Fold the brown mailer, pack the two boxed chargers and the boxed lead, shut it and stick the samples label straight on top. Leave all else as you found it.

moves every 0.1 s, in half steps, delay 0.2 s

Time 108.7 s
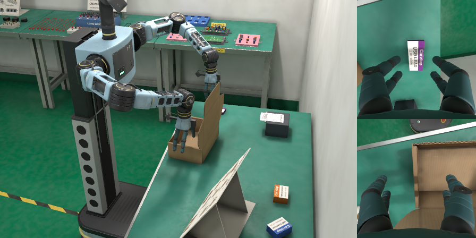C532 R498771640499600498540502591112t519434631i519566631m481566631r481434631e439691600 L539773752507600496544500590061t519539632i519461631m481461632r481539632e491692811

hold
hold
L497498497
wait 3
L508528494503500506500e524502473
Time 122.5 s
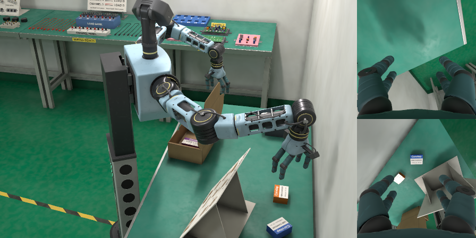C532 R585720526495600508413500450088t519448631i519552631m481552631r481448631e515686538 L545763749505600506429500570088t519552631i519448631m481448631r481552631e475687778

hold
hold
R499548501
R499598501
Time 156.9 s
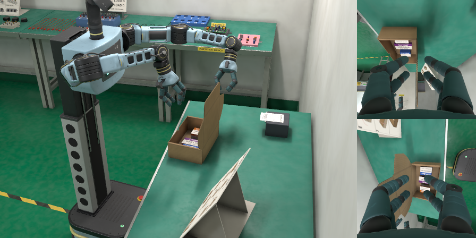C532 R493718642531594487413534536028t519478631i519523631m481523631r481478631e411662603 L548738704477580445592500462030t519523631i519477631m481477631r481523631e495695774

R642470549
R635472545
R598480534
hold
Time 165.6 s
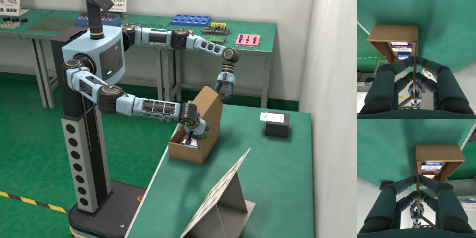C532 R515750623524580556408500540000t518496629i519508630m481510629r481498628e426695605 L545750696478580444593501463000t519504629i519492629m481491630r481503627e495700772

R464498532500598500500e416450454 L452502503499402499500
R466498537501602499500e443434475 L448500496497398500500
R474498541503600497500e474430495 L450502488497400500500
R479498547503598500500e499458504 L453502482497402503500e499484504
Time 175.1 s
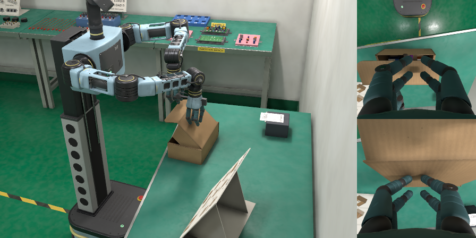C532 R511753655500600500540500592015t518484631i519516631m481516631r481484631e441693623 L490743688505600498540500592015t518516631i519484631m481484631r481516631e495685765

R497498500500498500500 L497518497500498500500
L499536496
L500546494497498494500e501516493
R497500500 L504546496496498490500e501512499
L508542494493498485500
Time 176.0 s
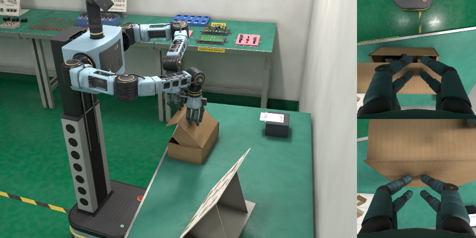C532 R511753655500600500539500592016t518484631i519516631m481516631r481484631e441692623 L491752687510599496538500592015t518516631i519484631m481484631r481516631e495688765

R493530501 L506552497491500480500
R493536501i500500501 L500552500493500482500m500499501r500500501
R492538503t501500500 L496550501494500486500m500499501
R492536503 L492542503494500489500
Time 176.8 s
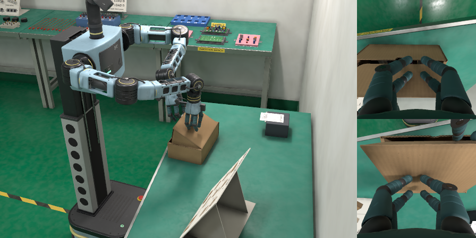C532 R510761655500600500539500592014t519485631i519515631m481516631r481484631e441696623 L493768686529595488538500592015t518516631i519484631m481484631r481516632e495694764

R484538504t500498501 L466502526
R486538506e500512500 L464476546
R486538506i500503501 L467458563
R489534506 L481442574m500501499r500500499
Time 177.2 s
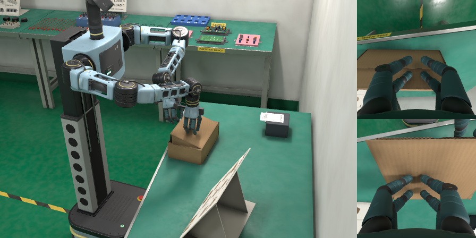C532 R508766656500600500539500592014t519485631i519515631m481516631r481484631e440699622 L491772688531594487538500592015t518516631i519484631m481483631r481516632e495696764

R490532504t500498500 L492438576
R493526501 L502442569
R497518500 L506454557
R497512500t500501500i500500499 L505470535
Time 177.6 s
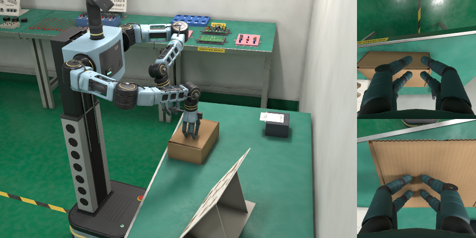C532 R506772657500600500539500592017t519483631i519517631m481516631r481484631e440701622 L486764699531594486539501592015t518516631i519484631m481484631r481516631e495691775

hold
Ri500499500
Ri500499500
L500500500501500499500
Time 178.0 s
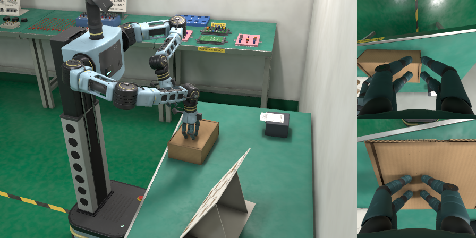C532 R506773657501600500539500592018t519483631i519517631m481515631r481484631e440702622 L487758706531594486539501592015t518516631i519484631m481484630r481516631e493688784

Rm500501501r500499501 L500500500
hold
hold
hold
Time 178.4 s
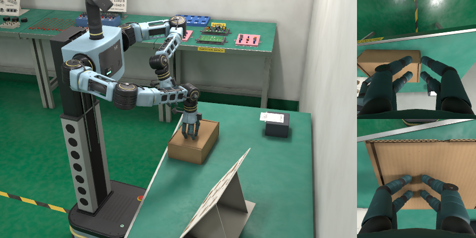C532 R506773657501600499539500592017t519483631i519517631m481516631r481484631e440702622 L487758706531594487539500592015t518516631i519484631m481484630r481516631e493688784

Rt500501500m500502501
Rt500501499r500498501 L501498499
hold
Rt499501499
Rt500500501 L501500499
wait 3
R496454499493498482500t500487500i500511500m500515501r500486501 L545510502511518483500t500504500i500496500m500496500r500504500
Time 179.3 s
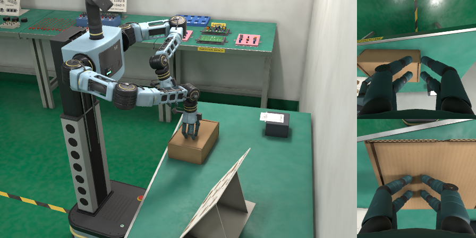C532 R506773657501600499539500592016t518484631i519516631m481515631r481484631e440702622 L487758706532594487539500592015t518516631i519484631m481484630r481516631e493688784

R494408500485498463500t500485499m500518501r500483501 L593518505521536464500e501488493
R493402501485498463500t500488499m500513500r500488500 L627524507529552450500e501486490
R492436503491500477500t500497500m500503500r500497500 L639524510532556444500e501488490
R494472503496500490500t500501500m500498499r500502499 L643526511535558442500
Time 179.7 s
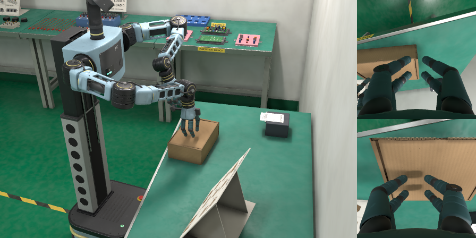C532 R507766656512599495538500592036t519473631i519525631m481528632r481472632e438698618 L497760707540591489548489587021t518519631i519481631m481481630r481519631e493688784

Rt500502500 L649528511535558442500
L650528510535560442500e501520499
Rm500499500 L649528511535560442500e500542514
L646528514533560440500
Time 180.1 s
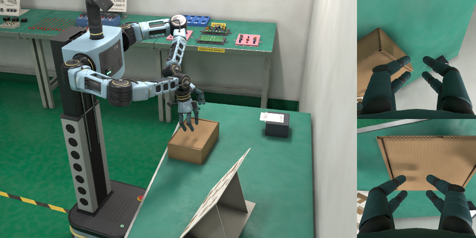C532 R506760657519598492538500592039t519472631i519527631m481528631r481472631e435694615 L521764708563577488565457563023t518520631i519480631m481480631r481520631e493687782

L646530517535560439500e493560518
L646528514533560440500e493562516
L647530515535560442500e493568507
L649528514533558440500
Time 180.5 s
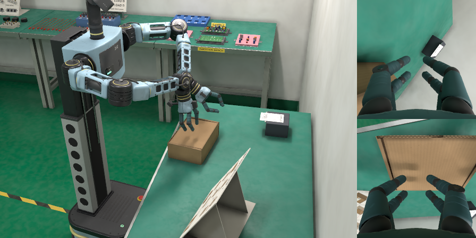C532 R506760657519598492538500592038t519472631i519527631m481528631r481473631e435694615 L546768709579557477562427531023t518520631i519480631m481480631r481520631e493693784

L639528515533556443500
L596522513526542459500
L548516511
L516506507
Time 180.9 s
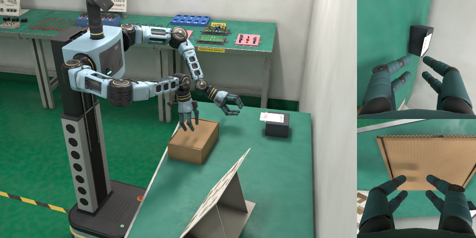C532 R506760657519598492538500592038t519472631i519527631m481528631r481473631e435694615 L568772710584538462542410503023t518520631i519480631m481480631r481520631e492703784

hold
hold
hold
hold
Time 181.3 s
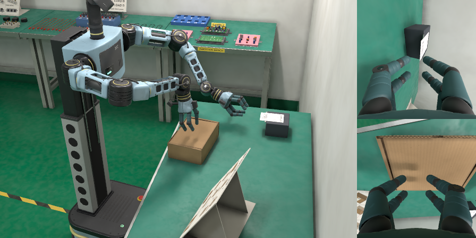C532 R506760657519598492538500592038t519472631i519527631m481528631r481473631e435694615 L575774712583533455533406492023t518520631i519480631m481480631r481520631e492707783

hold
R499500499 L494496500
L493496499
hold
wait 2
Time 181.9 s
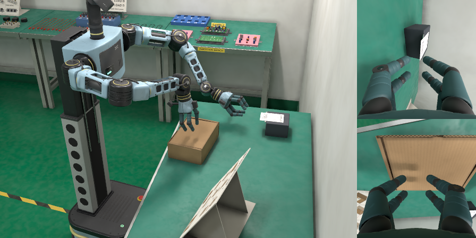C532 R506760657519598492538500592038t519472631i519527631m481528631r481473631e436694615 L574774711583533455533406492023t518520631i519480631m481480631r481520631e492707783

B504500500
B513500499
B523500497
B528500496
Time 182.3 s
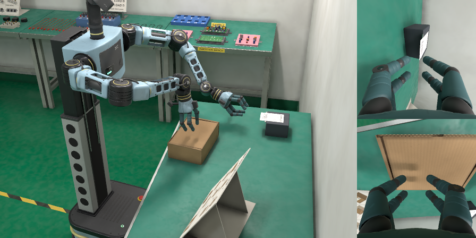C532 R507760656519598492538500592038t519472631i519527631m481528631r481473631e436694615 L575773711583533455533406492023t518520631i519480631m481480631r481520631e492707783

L504504496 B525500497
B514500499
hold
hold
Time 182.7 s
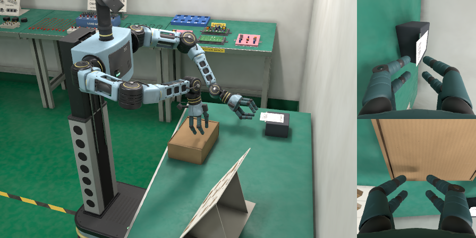C532 R517761651519598492539500592038t519472631i519527631m481528631r481473631e445694611 L585775705582534455534406491023t518520631i519480631m481480631r481520631e503707777

hold
hold
hold
hold
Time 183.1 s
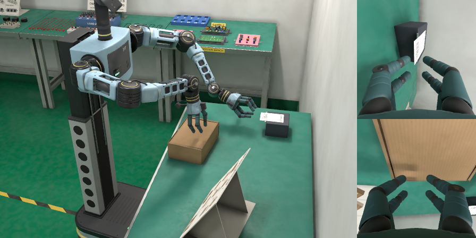C532 R516760652520598491539500592038t519472631i519527631m481528631r481473631e445693610 L584773706583533454533406492023t518520631i519480631m481480631r481520631e503706778

hold
hold
L504508493500496500500
L520522486500490500500
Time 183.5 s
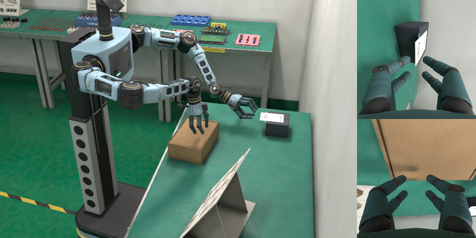C532 R517761651519598492539500592038t519472631i519527631m481528631r481473631e446694610 L585774705583533455533406492023t518520631i519480631m481480631r481520631e503707777

L532528481
L538522484t500497500i500502500m500502500r500497500
L537510488t500494498i500510497m500509497r500490497
L532502493t500496500i500504500m500503500r500496500
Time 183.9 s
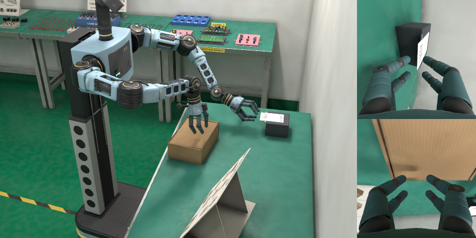C532 R517761651519598492539500592038t519472631i519527631m481528631r481473631e446694610 L589777703584533458534406493023t518520631i519480631m481480631r481520631e504709773

L524500495t500500501i500501500m500500501r500499500
L514498497t500492497i500513495m500512496r500487495
Lt500499501i500500501m500501501r500500501
Lt500492497i500511496m500511496r500489496
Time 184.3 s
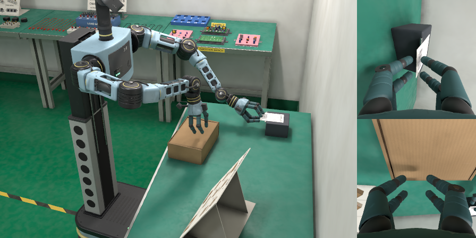C532 R517760651519598492539500592038t519472631i519527631m481528631r481473631e446694610 L594778702584533458534406493014t518516631i519485630m481484630r481515630e503713767

Lt500504502i500494503m500495503r500506503
Lt500498501i500500502m500500502r500500502
Li500499503m500500503r500501503
Lt500497501i500502501m500503501
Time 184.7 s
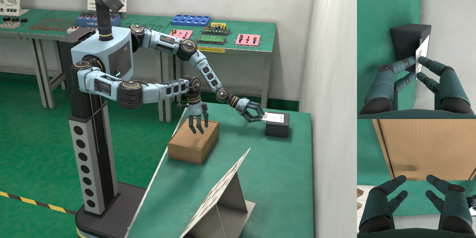C532 R517761651519598492539500592038t519472631i519527631m481528631r481473631e446694610 L595778702584533458534406493004t518512630i519491629m481490629r481509629e503713766

Lt500496500i500504500m500505500r500496500
Lt500495500i500505500m500505500r500495500
Lt500499499i500501499m500502499r500499499
Lt500488494i500516491m500518490r500483491
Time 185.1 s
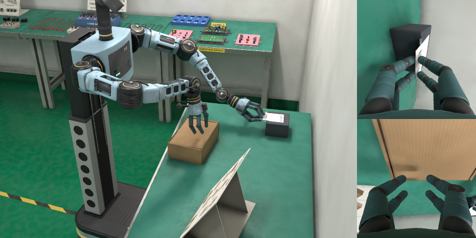C532 R517761651519598492539500592038t519472631i519527631m481528631r481473631e446694610 L595778702584533458534406493001t518509631i519492631m481492631r481508631e503713766

Lt500478486i500531478m500533476r500468477
Lt500472480i500538467m500540465r500461466
Li500536469m500539466r500462468
L496500501t500474482r500463469
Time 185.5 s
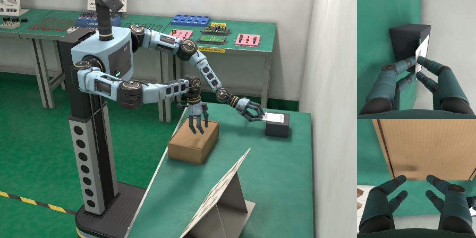C532 R517761651519598492539500592038t519472631i519527631m481528631r481473631e446694610 L596778702585533458533406493000t518507630i519496629m481494630r481505630e503713766

hold
hold
R509496508 L493492501500500500500
R517492517 L490478502
R523488525 L483454503
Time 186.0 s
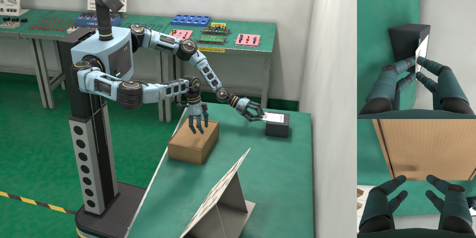C532 R517761651519598492539500592038t519472631i519527631m481528631r481473631e446694610 L596778702585533458533406493000t518506629i519496629m481494630r481504629e503713766

R524484527 L476428505
R524482529 L470400507
R526484528 L463390506e505416552
R527488527 L426414501500504500500e496428561
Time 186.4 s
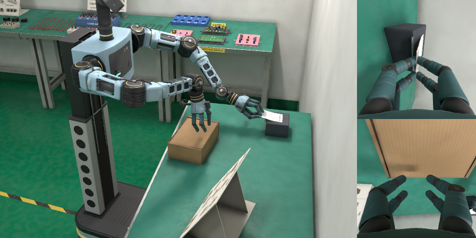C532 R521759654519598492539500592038t519472631i519527631m481528631r481473631e448694614 L594772702585533458533406493000t518506629i519496629m481495630r481505629e504708770

R527488524 L385448497500508500500e485460572
R519490518 L354474494500510500500e480486572
L339484493500512500500
L334486492499512499500
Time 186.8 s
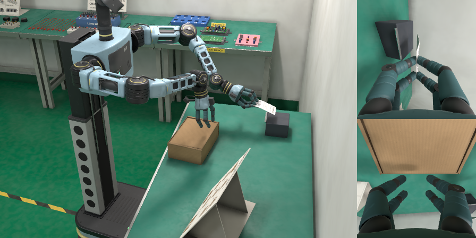C532 R525757658519598492539500592038t519472631i519527631m481528631r481473631e452693620 L584758702584533457533406493000t518506629i519496629m481495630r481505629e504697780

L333486490499514499500
L333488490500514500500
L333490490500514500500e479522536
L334492483500512500500
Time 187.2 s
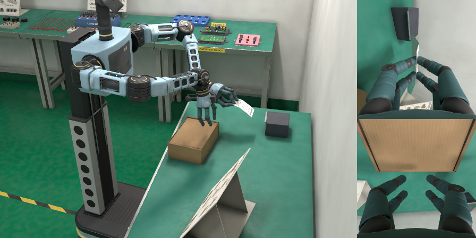C532 R527756660519598492539500592038t519472631i519527631m481528631r481473631e453693622 L558756702581533452533406491000t518506629i519496629m481495630r481505629e500696791

L337492472499512499500
L347494448499512499500
L358496422499512499500
L374500397t500475484m500538466e538548375
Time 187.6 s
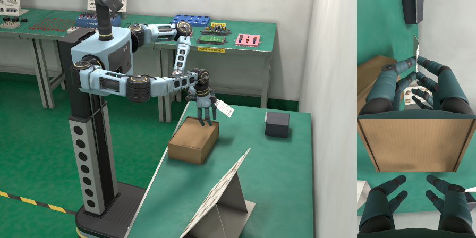C532 R527756660519598492539500592038t519472631i519527631m481528631r481473631e453693622 L534755700578533447532406488000t518506629i519496629m481495630r481505629e498700795

L393502381500506500500e529552350
L414504382e518546353
L432504397
L454502433
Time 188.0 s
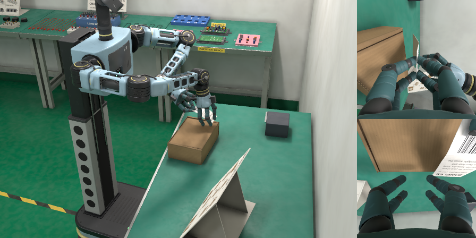C532 R527756660519598492539500592038t519472631i519527631m481528631r481473631e453693622 L512755687575533443531406487000t518506629i519496629m481495630r481505629e503708778

hold
hold
hold
hold
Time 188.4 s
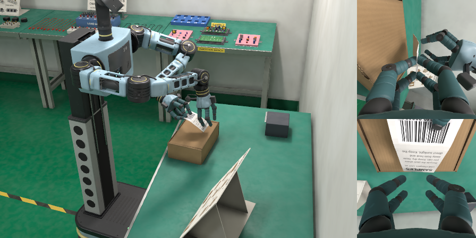C532 R527756660519598492539500592038t519472631i519527631m481528631r481473631e453693622 L502756672575533442531406487000t518506629i519496629m481495630r481505629e503713761

hold
L499498499
R497500500 L499502499
R500508500501500501500 L496516496500496500500
R500518500503502506500 L493532493500492500500
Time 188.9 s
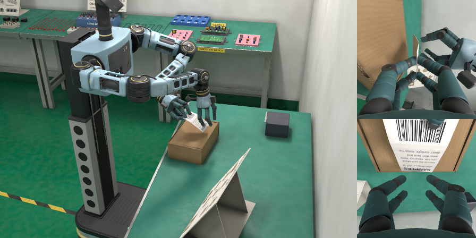C532 R527756660519598492539500592038t519472631i519527631m481528631r481473631e453693622 L502756671575533442531406487000t518506629i519496629m481495630r481505629e503713761

R499530501504502510500 L491542494501492501500
R494538503506500511500 L493546496501494504500
R490546504506500511500 L494540500504498513500
R487548504504500510500 L493532501507498521500
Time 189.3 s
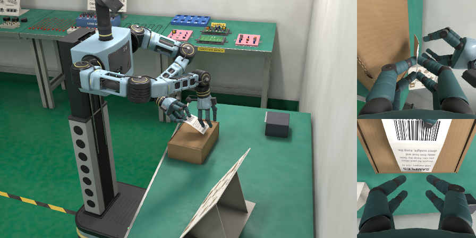C532 R527759660517598493540500592038t519472631i519527631m481528631r481473631e454695623 L501760670576533444532406488000t518506629i519496629m481495630r481505629e502716758

R486552506503500508500 L493526504509500525500
R487550504 L492520503510500527500
R489546503 L493514501
R493538501
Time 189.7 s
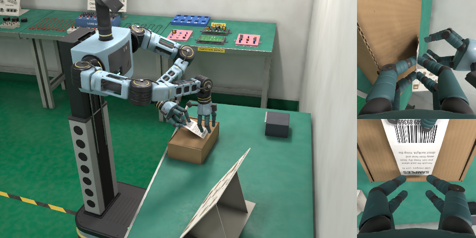C532 R525767661510599496539500592038t519472631i519527631m481528631r481473631e454699625 L501766670574542447540410485000t518506629i519496629m481495630r481505629e501718758

R494524500 L497502500501500504500
hold
R497512500
Rt500500501
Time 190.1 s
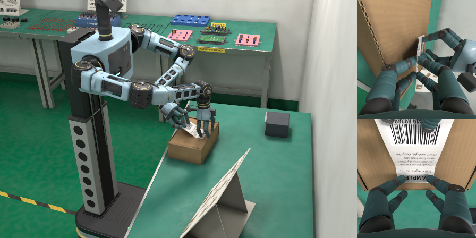C532 R524773661509599496539500592038t518472631i519527631m481528631r481473631e454702626 L500768670570549448547414482000t519506629i519496629m481495630r481505629e501718759

hold
Rt500502500i500497500m500495499r500504499
Rt500506499i500491499m500490498r500510498 Lt500487493i500520488m500523486r500479487
Rt500509498i500487497m500486497r500514497 Lt500501500i500500501m500499500r500499500
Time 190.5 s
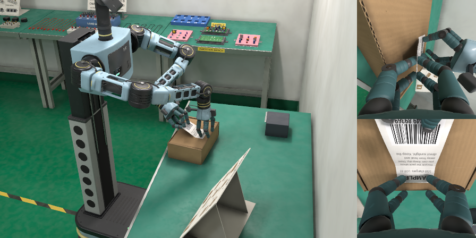C532 R524773661509600496539500592038t518472631i519527630m481528631r481473631e454703626 L500768670570550448548414482000t519506629i519496629m481495630r481505629e501718760

Rt500508499i500488498m500491498r500509498 Lt500502500i500498500m500498500r500502500
Rt500503500i500493499m500498500r500502500 Lt500504500i500496500m500496500r500504500
Rt500499501i500501501m500504501r500496501 Lt500506500i500492500m500492500r500508500
Ri500505502m500506502r500494502 Lt500508501i500490501m500490501r500508501
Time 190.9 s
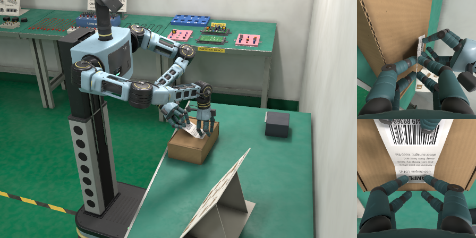C532 R524773661509600496539500592025t518478629i519519629m481516629r481484629e454703626 L500768670570549448548414482000t519508630i519495630m481493630r481506630e501718759

Rt500497501i500506502m500506501r500494501 Lt500505501i500492501m500490501
Rt500496502i500507502m500505501r500495501 Lt500502501i500496501m500492501r500504501
Rr500496501 L493498501m500494500
Rt500496502i500507502m500503501 L483496506m500496500
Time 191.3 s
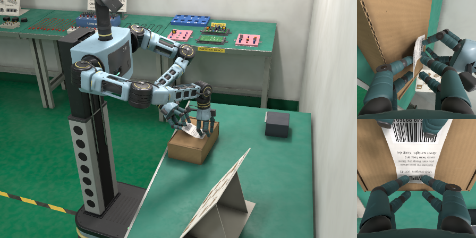C532 R524773661509600496539501592022t518479629i519517629m481520630r481480630e454703626 L500768670570549448548414482012t519515630i519487630m481486631r481513630e501718760

Ri500507502 L465494513m500498500
Rt500496501m500502500r500498500 L441490523m500501500
L434490525m500502499
L456492519m500503499
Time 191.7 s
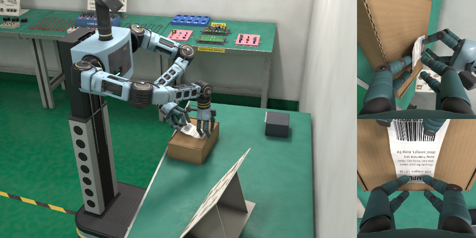C532 R524773661508600496539501592026t519478630i519520629m481524631r481476631e454703626 L499768671570549449548414483015t519516631i519484631m481479632r481516631e501718759

Rm500501500 Lm500504500
Rt500496501
hold
Lm500501500
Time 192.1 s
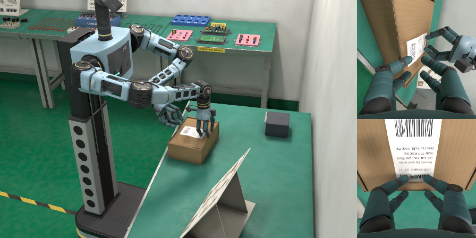C532 R524773661509600496540500592028t519477630i519521629m481525631r481474631e454703626 L491766674570549448548414482015t519516631i519484631m481482631r481516631e500720759

hold
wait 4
R490508502e497496492 L508494549t500510500i500490500m500491500r500510500e509480545
R482506504500500497500e494494483 L517488600e508464595
R470506510499500496500 L533486638497502492500e504448641
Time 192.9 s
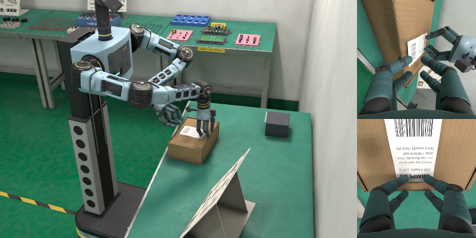C532 R524773661509600496539500592028t519477630i519521629m481526631r481474631e454703626 L491766675570549448548414482015t519516631i519484631m481483631r481516631e500720759

R461506517497500494500 L543490651493504482500e478454674
R454506519497500494500 L541500652488506475500e437474699
R451508519497500494500 L531510648487506470500e406486699
R449508518 L515512610493504476500e415494644
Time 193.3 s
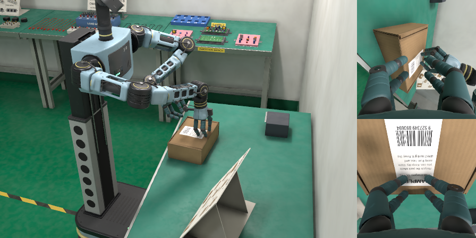C532 R521773663511599495539500592032t518475630i519523630m481526631r481474631e453701623 L496765696571544446543411484034t519526631i519475631m481475631r481525631e501714778

R449508518
R451508516 L499504524
R452508515
R454508516
